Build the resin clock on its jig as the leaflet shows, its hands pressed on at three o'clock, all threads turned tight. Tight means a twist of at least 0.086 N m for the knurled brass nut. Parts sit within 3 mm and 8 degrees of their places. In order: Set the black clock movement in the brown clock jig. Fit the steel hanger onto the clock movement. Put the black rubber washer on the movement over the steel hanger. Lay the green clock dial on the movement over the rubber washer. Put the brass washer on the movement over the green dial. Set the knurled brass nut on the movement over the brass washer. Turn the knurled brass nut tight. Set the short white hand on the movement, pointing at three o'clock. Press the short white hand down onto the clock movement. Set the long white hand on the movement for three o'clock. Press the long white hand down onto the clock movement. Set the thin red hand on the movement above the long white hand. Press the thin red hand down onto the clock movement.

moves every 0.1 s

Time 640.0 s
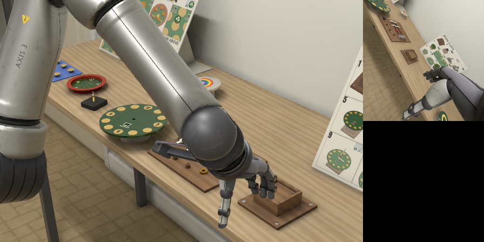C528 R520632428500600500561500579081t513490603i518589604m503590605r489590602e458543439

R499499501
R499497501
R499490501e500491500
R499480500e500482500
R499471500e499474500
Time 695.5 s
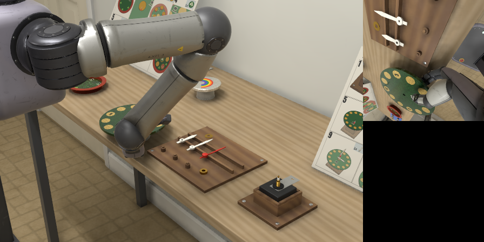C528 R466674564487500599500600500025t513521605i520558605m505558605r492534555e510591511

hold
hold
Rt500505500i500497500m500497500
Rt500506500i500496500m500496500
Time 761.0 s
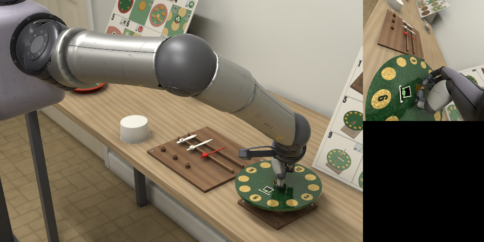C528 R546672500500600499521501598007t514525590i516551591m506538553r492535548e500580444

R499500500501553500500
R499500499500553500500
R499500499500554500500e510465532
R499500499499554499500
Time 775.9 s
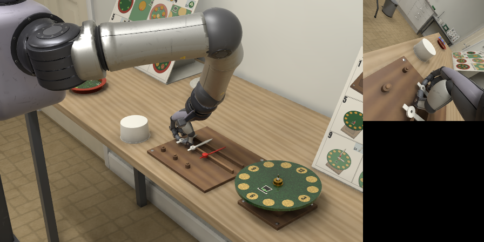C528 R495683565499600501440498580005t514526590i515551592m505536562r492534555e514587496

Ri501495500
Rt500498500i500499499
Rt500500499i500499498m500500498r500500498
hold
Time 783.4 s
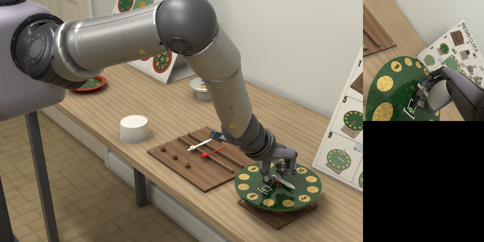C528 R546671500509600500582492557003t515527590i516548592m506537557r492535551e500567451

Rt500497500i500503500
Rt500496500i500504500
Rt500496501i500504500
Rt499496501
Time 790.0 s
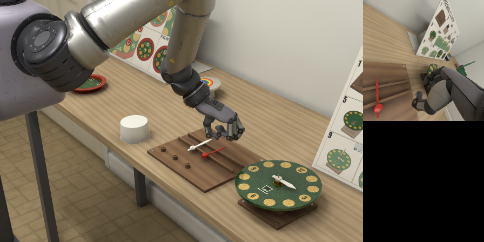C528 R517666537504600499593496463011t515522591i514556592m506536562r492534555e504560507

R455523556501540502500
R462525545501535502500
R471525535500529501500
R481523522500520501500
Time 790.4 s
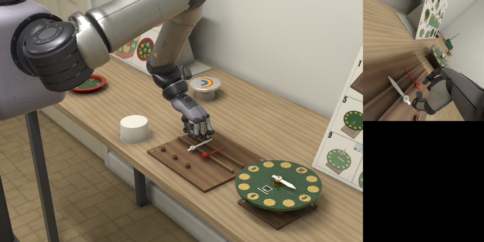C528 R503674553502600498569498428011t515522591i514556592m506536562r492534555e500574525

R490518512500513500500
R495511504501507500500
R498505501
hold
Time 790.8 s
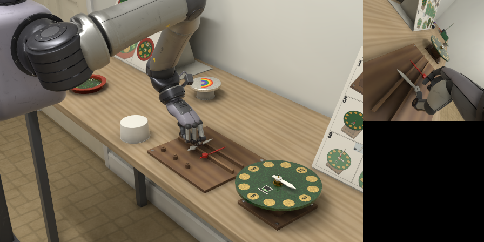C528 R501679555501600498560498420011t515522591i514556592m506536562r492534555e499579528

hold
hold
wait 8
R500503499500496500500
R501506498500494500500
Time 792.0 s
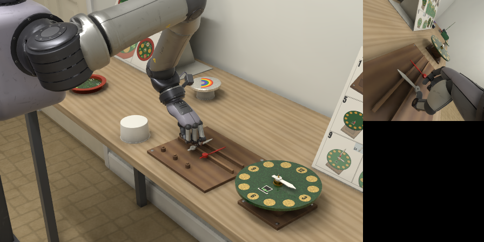C528 R501679555501600499561498420011t515522591i514556592m506536562r492534555e499580528

R501510498500494500500
R500510499
R500509499
R500506500
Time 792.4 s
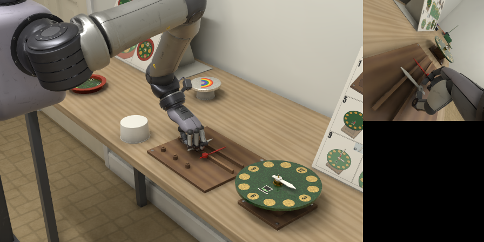C528 R501682555501600499565498424011t515522591i514556592m506536562r492534555e499581529

hold
R499501500
hold
Rt500504500i500496500
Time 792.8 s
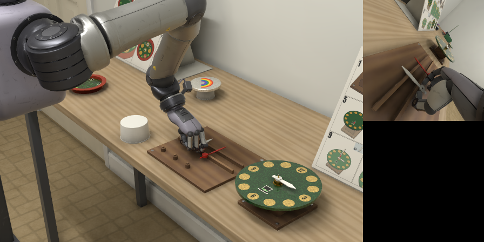C528 R501683555501600499565498424011t515523591i514556592m506536562r492534555e499582529

Rt500505500i501495500
Ri501495500
Ri501495500
Ri500495500
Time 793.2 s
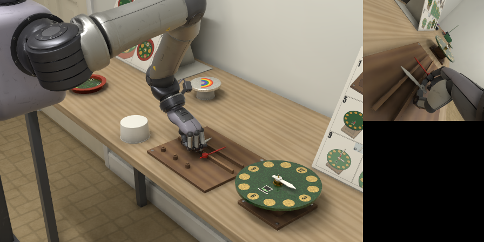C528 R501683555501600499565498424004t515527591i515551592m506536562r492534555e499582529

Rt500499499i500499499
Rt500500498i500499498m500500498r500500498
Rt500502498i500497498m500500497
Rt500504499r500500497
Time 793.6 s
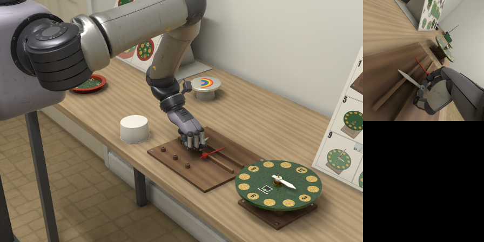C528 R501683555501600499565498424004t514526590i515549591m506536560r492534554e499582529

Rt500503500i500498500m500500498
Rm500500498
Rr500501499
Rt501502499
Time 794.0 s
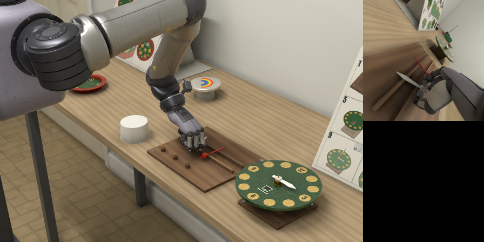C528 R501683555501600499565498424004t514527590i515549592m506536558r492534552e499582529

hold
hold
R499493500
R500487500i500497499
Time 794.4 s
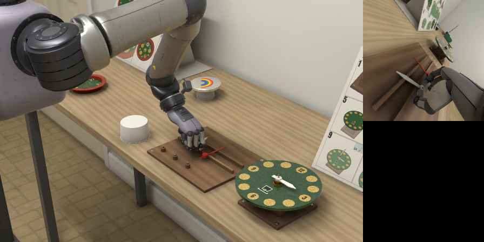C528 R501682555501600499565498424004t515527590i515549592m506536557r492535551e499582529

R501477498500501500500
R504470492500502500500
R514463479499504500500
R525460464499506500500
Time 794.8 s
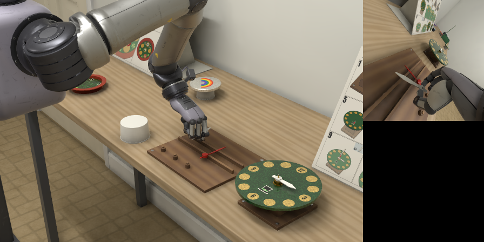C528 R504672551501600499563498422004t515527590i515549592m506536557r492535551e501575525

R536464449499509500500
R543470439500510499500t500503499r500500499
R546478433500510499500
R548485431499510499500m500501499
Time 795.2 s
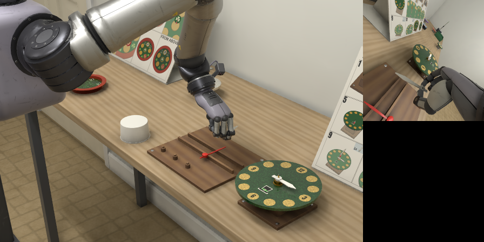C528 R520663532502600499554498416004t514527590i515549592m506536557r492535551e506564506

R548491430499511500500
R548495432499511500500
R544500437499510499500
R539503444499509499500
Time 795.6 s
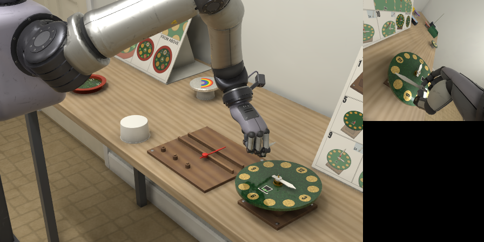C528 R537662510501600498543498410004t514527590i515549592m506537556r492535550e509563487

R530507456499507499500
R522510467499506499500
R513512480499504499500
R506512491
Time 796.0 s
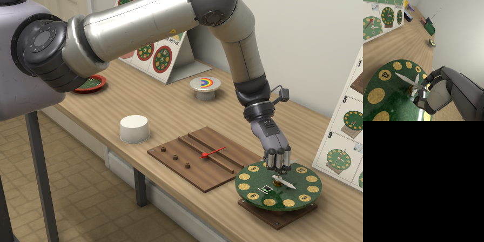C528 R545665500502600497537497407004t514527590i515549592m506537556r492535550e510566480

R501509497500501500500
hold
hold
R499499501
hold
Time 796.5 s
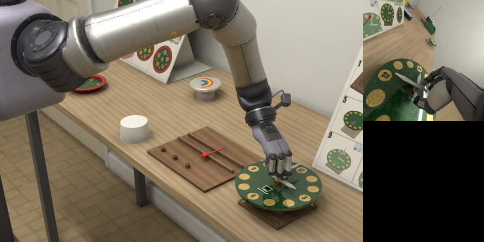C528 R545667499501600497536497407004t514527590i515549592m506537556r492535550e510567480

hold
Ri501497498
hold
hold
hold
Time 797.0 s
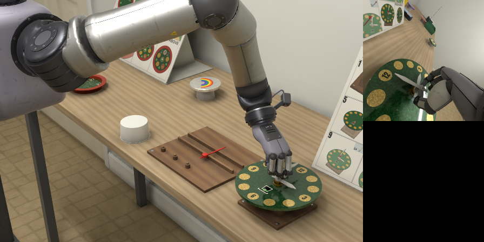C528 R545667499501600497536497407004t514527590i516549591m506537556r492535550e510567481

hold
R499500500500500498500
R500500500500500496500
R500500501499500495500
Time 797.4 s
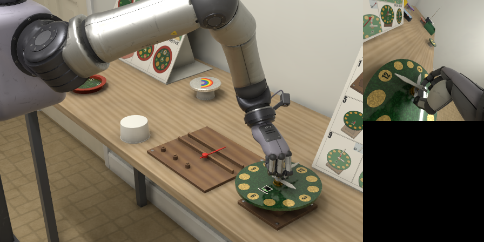C528 R545667499504600497536496407004t514527590i516549591m506537556r492535550e510567481

R500501501499501494500
R499503501499501495500
R499504501500500496500
R499505501
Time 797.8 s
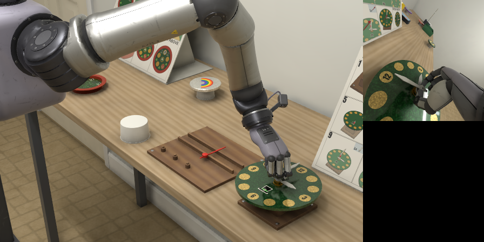C528 R546668499509600497535494407004t514527590i516549591m506537556r492535550e510568482

R499505500500500499500
R499504500
Rt501502500
hold
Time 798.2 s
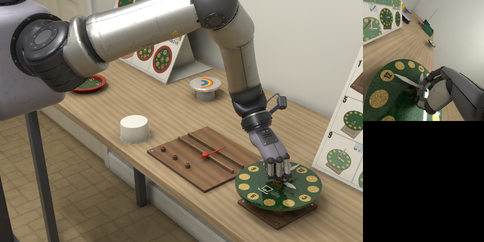C528 R545669500510599497535493407004t514527589i516549591m506537556r492535550e511568483

hold
hold
hold
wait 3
Rt500501500i500498499
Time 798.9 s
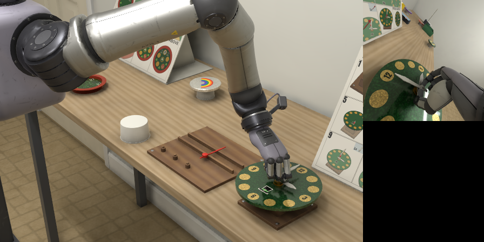C528 R545669499510599497535493407004t515527589i516549591m506537556r492535550e511568483

Rt499500500i500499500
Rt500498500i500501500
Rt500497501i500503500
Rt500496501i500503500
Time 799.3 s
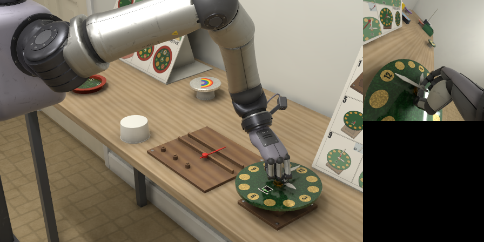C528 R546669499510599497535493407005t514526589i516550591m506537556r492535550e511568483

hold
hold
Rt500498501
R499497501
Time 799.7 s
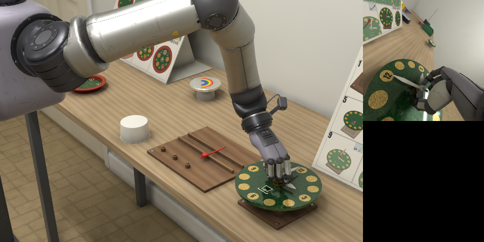C528 R546670499510599497535493407009t514524589i515553592m506537556r492535550e511569483

R499492501t500498500
R499490501500500502500
R499491502500500507500t500501500i499502500m500499503r500500502
R499495502499500508500m500499504r500499504
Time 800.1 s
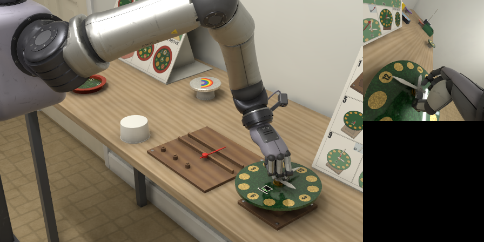C528 R545667500507600497536494407010t514522589i515553592m506537557r492535551e510567482

R500497502499500506500t500501501i499502500m500500504
R499499501m500500503r500500503
R499499501500500501500
hold
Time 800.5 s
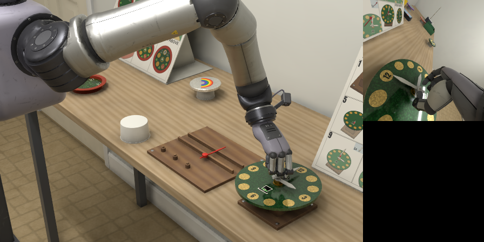C528 R545667500502600496536495407010t514523590i514555592m506536562r492534555e510567482

R499499500
Rt501504500i501496500
Rt501505500i501495500
Rt500504500i500495500
Ri500495500
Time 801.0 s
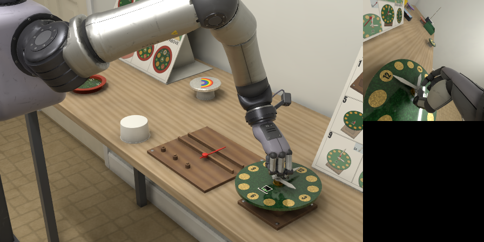C528 R545667500502600496536496407004t515527591i515551592m506536562r492534555e510567482

Rt500501500i500497500
Rt500501500
Rt500503500
Rt500501499i500497499
Rt500505497i501494497m500500498r500500498
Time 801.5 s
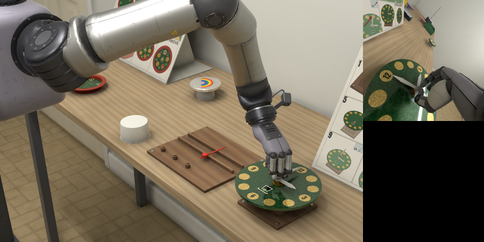C528 R545667500502600496536496407000t515530590i516546591m506536562r492534555e510567482

R499501500t500501499i500499499m500500501r500499500
R499502500t500501501i500502501r500500501
hold
R499501501
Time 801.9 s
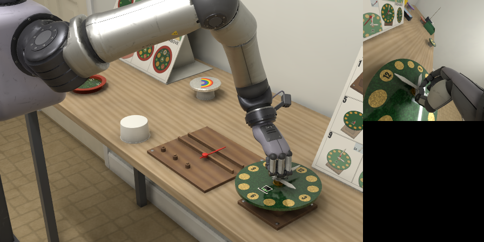C528 R545668500502600496536496407000t515532590i516547592m506536563r492534556e510568482

hold
hold
Ri499501500
hold
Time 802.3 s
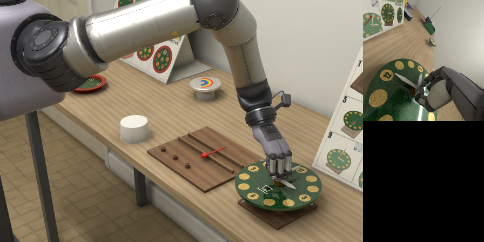C528 R545668500502600496536496407000t515532590i515547591m506536563r492534556e510568482

Rt500499500
Rt500499501
hold
hold
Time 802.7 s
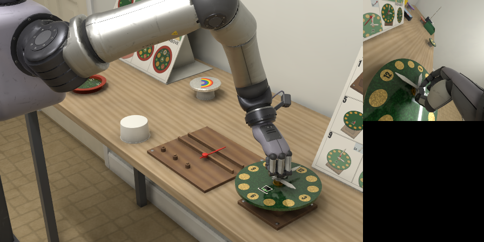C528 R545668500502600496536496407000t515532590i515547591m506536563r492534556e510568482

hold
R499502500t500498501
R499505500i500501501
R499507500
R499509500
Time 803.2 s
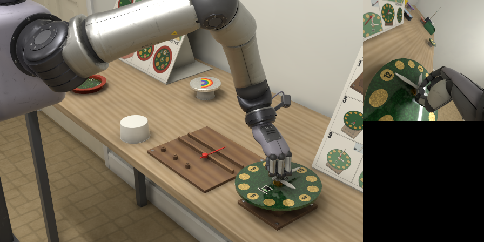C528 R545668500502600496536495407000t515532590i516547591m506536563r492534556e511568482

R499510500i499501502
R499512500t500500501i500499500m500500499
Rt500503499i500496499m500500498r500500498
Rt501505499i501494499
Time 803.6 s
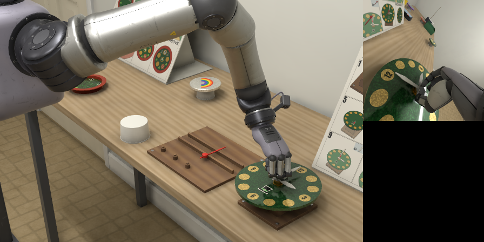C528 R545668500503600496536495407000t515532588i516548590m506536562r492534555e511569483

R500507500t500503500i500496500
R500502499t500497502i499503502m499500500r500500501
R500500499t500494503i499506503m499500501
R500498499t500493503i499507503
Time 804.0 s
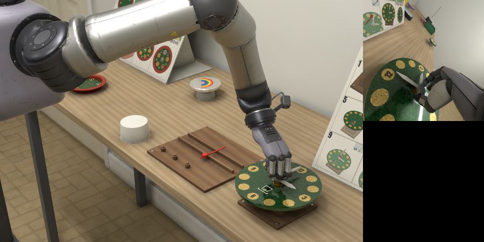C528 R545669500502600496536496407000t515532588i516546589m505536561r492534555e511569482

R499496500t500493503i499507503m500500501
R498493501t500493503i499505502
R498489501t500495503i499501501
R499485501t500499501i500499500
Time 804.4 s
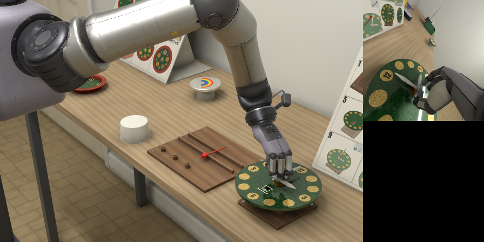C528 R545667500502600496536496407008t514525591i515553592m505536562r492534555e510567482

R499488500t500502500
R499492500t500502499
R499497500
hold
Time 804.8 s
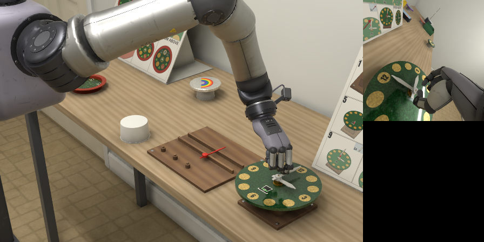C528 R545664500502600496536496407006t515526591i515552592m505536562r492534555e509566481

hold
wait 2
R495495506500498500500t500496500i500504500
R490492513500497500500
R479491527500495500500i499503500
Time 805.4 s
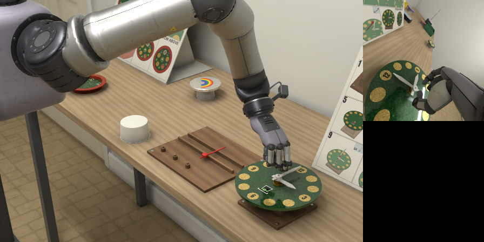C528 R544662502502600496538496408010t514523591i515556592m505536562r492534555e509565481

R470494540501493500500
R460499553501491500500
R454505561501490501500
R451510564501490501500
